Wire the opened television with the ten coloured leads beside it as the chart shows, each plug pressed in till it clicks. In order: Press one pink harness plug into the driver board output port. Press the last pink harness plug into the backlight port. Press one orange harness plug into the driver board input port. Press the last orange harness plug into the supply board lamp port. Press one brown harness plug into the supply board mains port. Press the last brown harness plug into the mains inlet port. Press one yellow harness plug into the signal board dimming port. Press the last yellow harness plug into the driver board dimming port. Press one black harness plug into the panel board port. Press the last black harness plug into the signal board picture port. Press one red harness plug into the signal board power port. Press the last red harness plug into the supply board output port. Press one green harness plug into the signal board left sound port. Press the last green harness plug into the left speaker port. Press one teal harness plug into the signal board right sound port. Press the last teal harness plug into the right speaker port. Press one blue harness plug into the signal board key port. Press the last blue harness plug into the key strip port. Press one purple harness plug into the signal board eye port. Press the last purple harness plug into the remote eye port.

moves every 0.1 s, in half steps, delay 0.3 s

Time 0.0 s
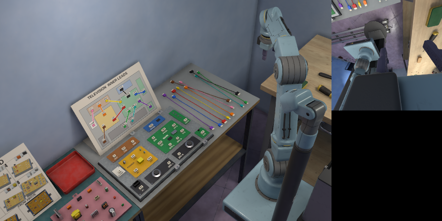C545 R593751574500600499570500571072e592701492

hold
R500496500
R500484500e500484500
R500466500e500466500
R500454500e500456500
R500450500e500458500
R500452500e500458500
R500458500e500458500
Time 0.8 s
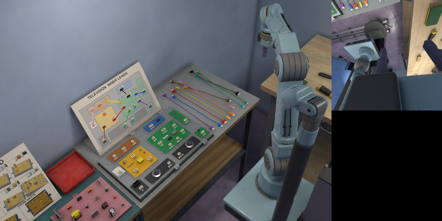C545 R593745574500600499570500571072e592697492

R500458500e500458500
R500458500e500458500
R500462500e500458500
R500472500e500458500
R500484500e500472500
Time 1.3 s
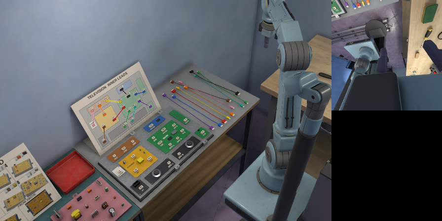C545 R593733574500600499570500571072e592686492

hold
hold
hold
hold
R495514501497500498460
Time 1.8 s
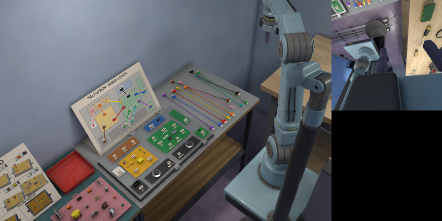C545 R593728574500600499570500571072e592677492

R487534502494500494460
R475562506488498488460
R468586506484498483460
R462606509482496480472
R457614509480496479500
R455616508480498479500
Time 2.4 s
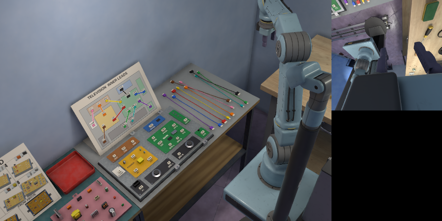C545 R591735574505600495570500572048e591679496

R456616511480498479500
R457614509480496479500
R457612509480496479500
R457612509481498477500
R457612509481498477500
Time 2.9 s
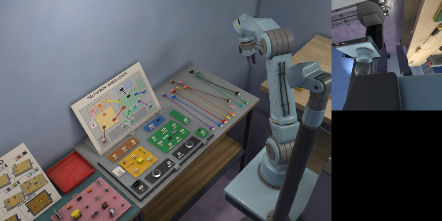C545 R579765577524594477568500573020e581687514

R457612509480496479500
R457614509480496479500
R457610509481498477500
R458606507483498478500
R464590509484498483500
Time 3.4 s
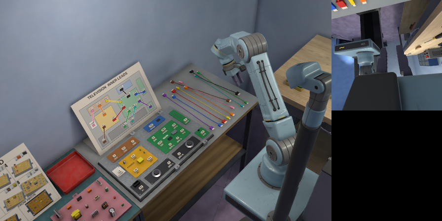C545 R567796579544581461565500576020e565707536

R473572507488498486500
R484550504492498490500
R487532502496498495500
R495512501
hold
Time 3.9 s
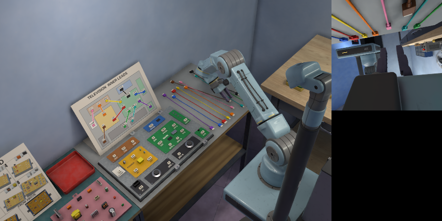C545 R557822582559564451564500577020e549736549

R502500501500500500500
hold
hold
R507502497
R513508494498502499500
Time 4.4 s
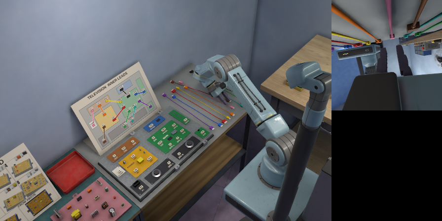C545 R556827582561562450563500577020e547741550

R522518490
R525524490
R517522492
R509520496
R503516499
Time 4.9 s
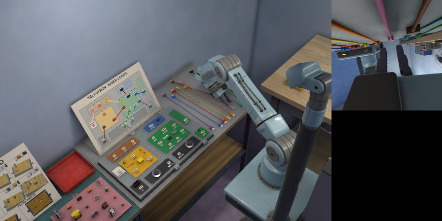C545 R559829581561561449564500577020e548742551

R502510501
R500504500
hold
R500504500500500500480
hold
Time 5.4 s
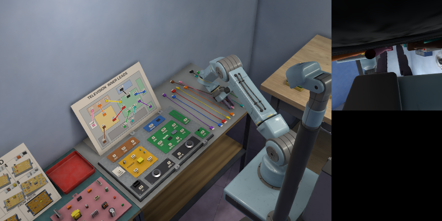C545 R561833580561561449564500577020e549743552

hold
hold
hold
hold
hold
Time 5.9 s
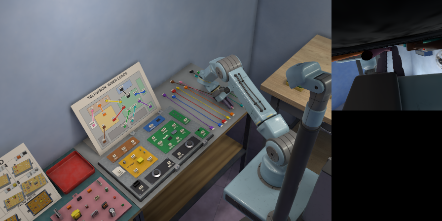C545 R561833580561561449564500577010e549744552

hold
R498488499
R495468501
R487436506504502505500
R478410513508502510500
R469394516514502516500
R462390519518502520500
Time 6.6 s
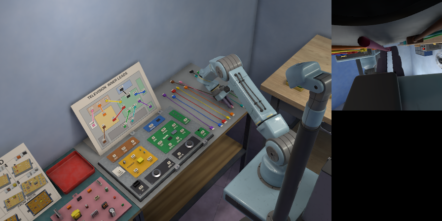C545 R561830580561561449564500577010e549741551

R460388523520502524500
R460394523520502524500
R460408523520504524500
R460424520520504524500
R465442519520502524500
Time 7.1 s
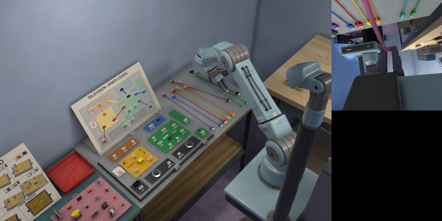C545 R552803584549576458565500576010e554721542

R469454516522502525500
R479462511522504525500
R489464507523504523500
R496468502521502522500
R497470501523502523500
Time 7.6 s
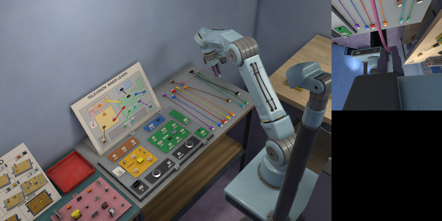C545 R542783590529592474567500574010e559708534

R500474500521502522500
R501472498518502520500
R500468500512502514500
R500462500507502507500
R500456500503500502500
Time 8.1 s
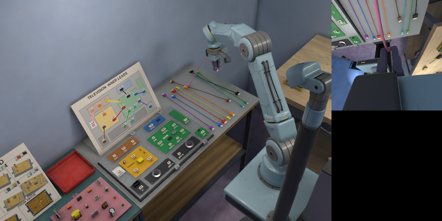C545 R541775590507600493569500572010e568696524

R500450500
R500448500
R500454500
R500466500
R502478501
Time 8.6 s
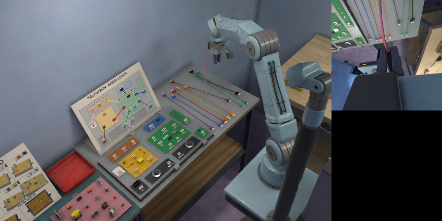C545 R541764590500600500570500572010e572691518

hold
R500498500
hold
hold
R491498492
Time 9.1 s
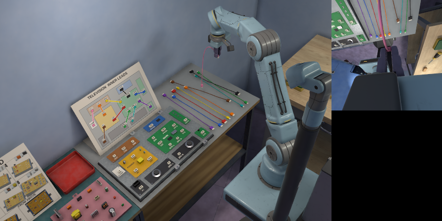C545 R541756591500600500570500572010e573690517

R484496483
R484496483
R490498489
R491500492
R490498489
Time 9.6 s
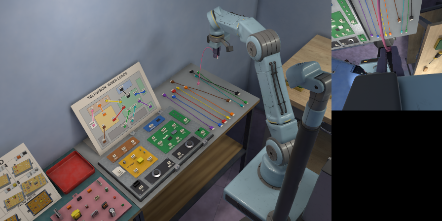C545 R539755589500600500570500572010e572690516

R488498486
R484496483
R488498488
hold
hold
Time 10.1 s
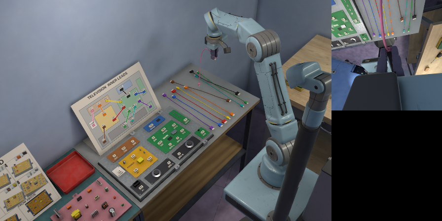C545 R536755586500600500570500572010e571689514

hold
hold
hold
hold
hold
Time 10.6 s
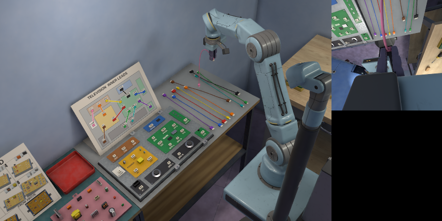C545 R535755584500600500570500572010e571688513

hold
hold
hold
hold
hold
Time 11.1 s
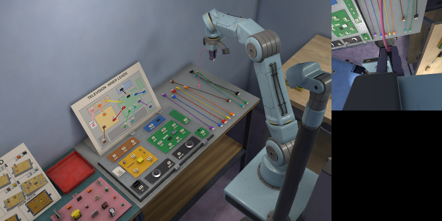C545 R535755584500600500570500572010e571688513

hold
R500508500
R502522501
R506542506
R511556509e507510519
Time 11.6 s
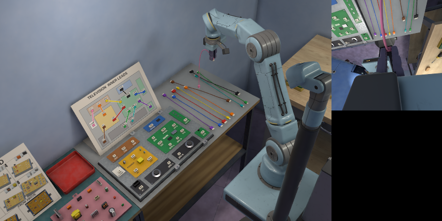C545 R535755584500600500570500572010e571688513

R522562521
R536558536
R552546560
R570536578
R580528588
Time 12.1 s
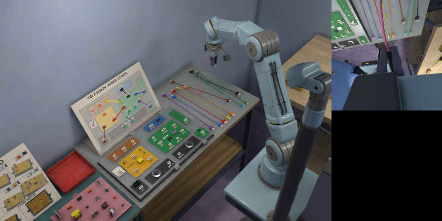C545 R538766587501600500569500572010e572691517

R582524592502502501500
R582524592
R577522585
R560516567
R536510541
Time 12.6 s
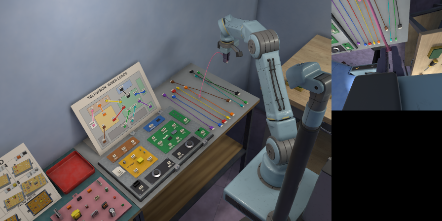C545 R556776607500600500570500572010e577700532

R503500502
R477492472
R448482440
R428478419
R419474406
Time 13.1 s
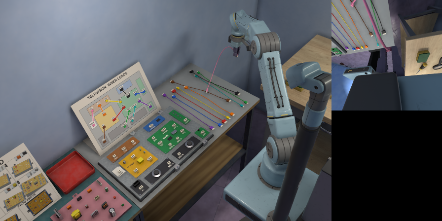C545 R569780621500600500570500571010e582710543

R419474406
R426472415
R430466422
R448456443
R468446464
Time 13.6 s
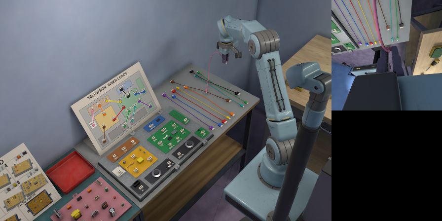C545 R551774600500600501570500571010e575696527

R484440483
R493442493
R497458498
R498476499
R500488500
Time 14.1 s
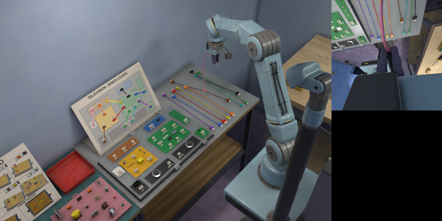C545 R538761586500600500570500571010e573689515

hold
hold
hold
R494498494500502500500
R488496486500506500500
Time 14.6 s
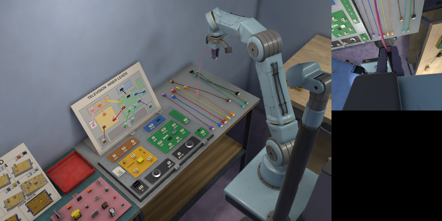C545 R538754586500600500570500571010e573688514

R477494469500518500500
R463492454500530500500
R443496440498542499500
R431498430498550499500
R421500422499554502500
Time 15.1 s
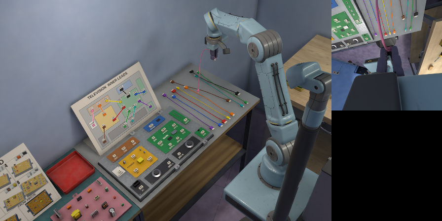C545 R535754583500600500575500566010e572687511

R413500412499554502500
R406500405498554499500
R398500403498556499500
R394500398499556502500
R389500395499556502500
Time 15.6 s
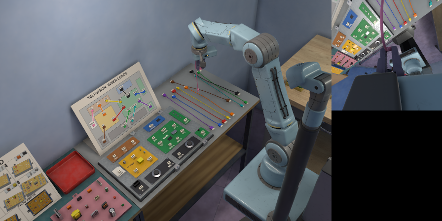C545 R516753563500600500597500526010e566684500

R392500401500554500500
R395500410498554499500
R403500425499556502500
R410502440499556502500
R421506457499556502500
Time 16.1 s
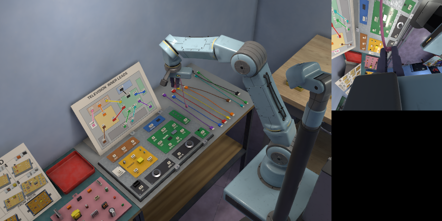C545 R487753536500600500597500474010e554686491

R430514469499554502500
R441532481500550500500
R453550488500540500500
R462568489499514502500
R470574488499484502500
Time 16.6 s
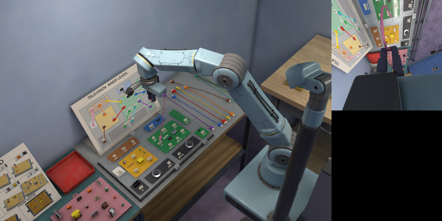C545 R464754520500600500571500429010e537694486

R468572487500458500500
R461568483500438500500
R456562480502428501500
R451558477502426501500e464544520
R449556476502426501500
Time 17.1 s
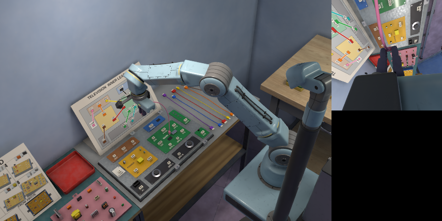C545 R453772516500600500570500429010e526703486

R449558476500426500500
R448558473503426502500
R449556476508428502500
R452556475520426505500
R450558474530428512500
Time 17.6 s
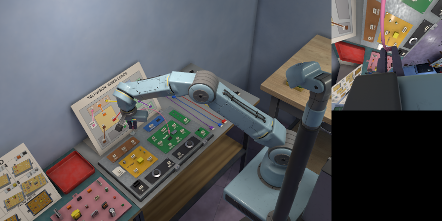C545 R440788510500600500599500490010e516716491

R453556474539436521500
R454556476542444528500
R456554480541458532500
R458554484539474533500
R466548494529488529500
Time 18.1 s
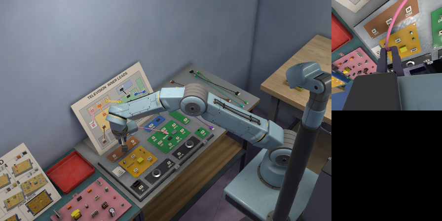C545 R426804504488598518584500554010e508725485

R474542500521498522500
R484528507512502514500
R491518506
hold
R500502504502500501500
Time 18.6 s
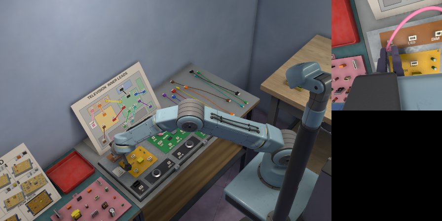C545 R416818501458581540569499572010e504730469

R500500500
hold
hold
R500500504
R500502507500502500500
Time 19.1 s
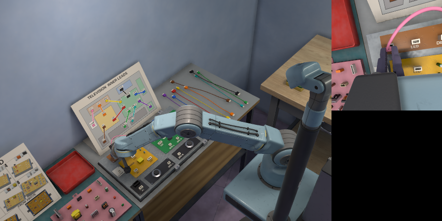C545 R415820501456579543569500572010e502732466

R499502509
R499502506
R500502504
hold
hold
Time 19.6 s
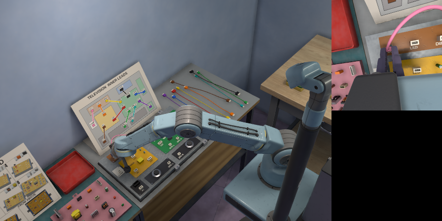C545 R415820503456579543570500571010e502733466

hold
R498502499501500498500
R499506497
R499510497501498498500
R500512500
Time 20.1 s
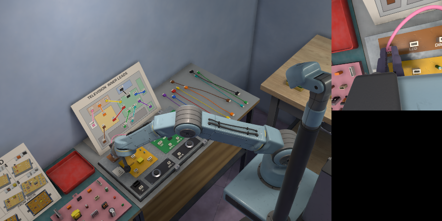C545 R414821503456579543570500571010e502733467

R500514500
R502514501
R501514498
hold
hold
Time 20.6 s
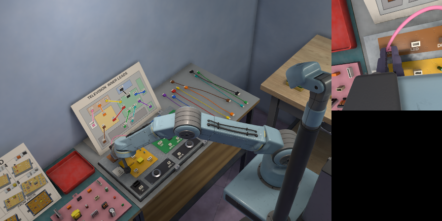C545 R414823503457579544569498572010e501735466

hold
R501514498
R501520498
R501522498
R501522498
hold
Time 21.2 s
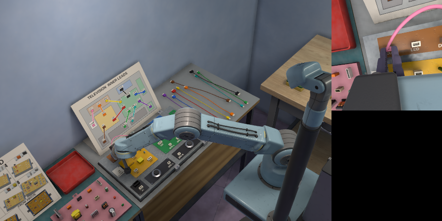C545 R414823503456578544569498572010e501735466

hold
R501510498
R501504498
hold
hold
R500500500500500500500
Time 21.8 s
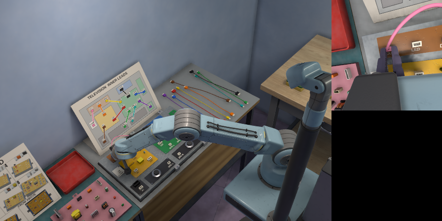C545 R414824503456578544569498572010e501736465

hold
hold
hold
R500500500500500500510
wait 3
R501500498
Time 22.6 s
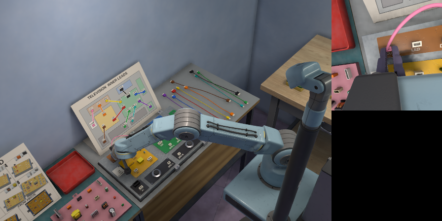C545 R414824503457579544569498572016e501736466

R503496495
R509488489497500498500
R518468478494496494500
R527454474492492490500
R534444474488488486500
R541448483482482480500
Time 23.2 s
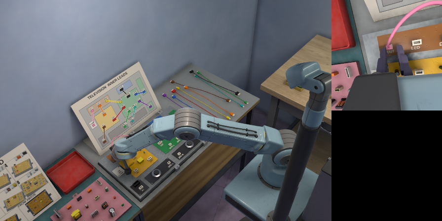C545 R415823502457579543569498572020e501734466

R544460501479476473500
R543474517478472468500
R542486530476470462500
R545492537477470460500
R548498541478470459500
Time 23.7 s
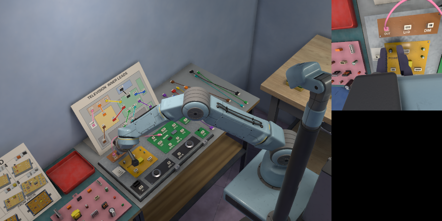C545 R425810497466590527558498581020e510720479

R548502541481470458500
R547506543483470459500
R547510545487468457500
R548514548489468456500
R546516547492470455500
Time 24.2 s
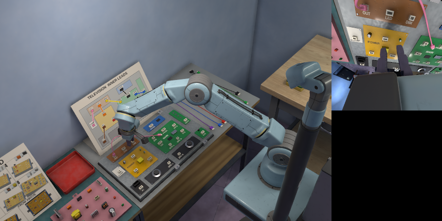C545 R437808507497600503534498594020e513724499

R548516548495472455500
R542514542498474461500
R535512535499478467500
R527508528501482475500
R517506518502488482500
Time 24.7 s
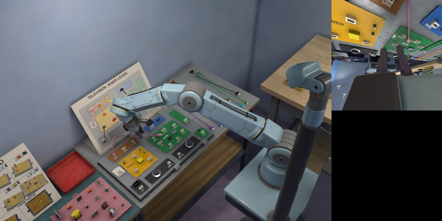C545 R450811519537593498506500600020e507739503

R511502509501494491500
R504502505500498496500
hold
hold
hold
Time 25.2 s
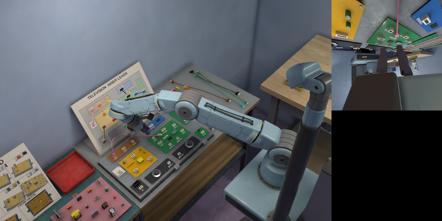C545 R456813525555583504492500600020e503747501

R510506503501500494497
R522514511502500485500
R535524519502502471500
R546532524503504464500
R542542519503502469500
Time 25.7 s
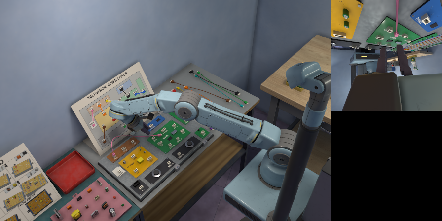C545 R457813526557582505492500600018e503747501

R531540514501502479500
R518536509500500488500
R509528505500500496500
R502518501
R500510500500500500483
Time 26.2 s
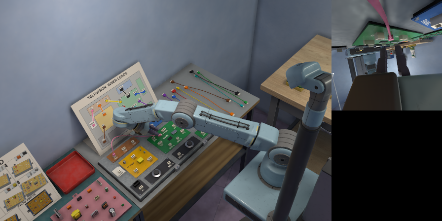C545 R467822531576565505494500600017e500760501

R500504500
hold
hold
hold
hold
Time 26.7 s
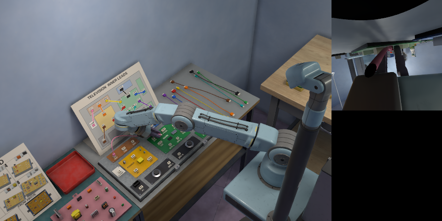C545 R468826531577563505494500600011e499764501

hold
hold
R497490498
R495480492501502503500
R487470483501506510500
R480468471498510518500
